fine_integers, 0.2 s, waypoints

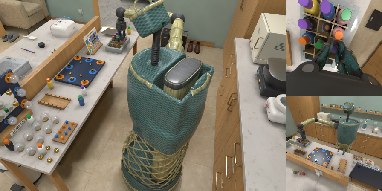R 738 -451 99, 1 1 -100, -93 -38 -1, 17. Base. Camera -458 755 1015, 43 -57 -70, -78 -63 2
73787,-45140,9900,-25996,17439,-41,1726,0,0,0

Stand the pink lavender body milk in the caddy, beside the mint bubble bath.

73804,-45198,9742,-26031,17462,54,3041,-2,0,0
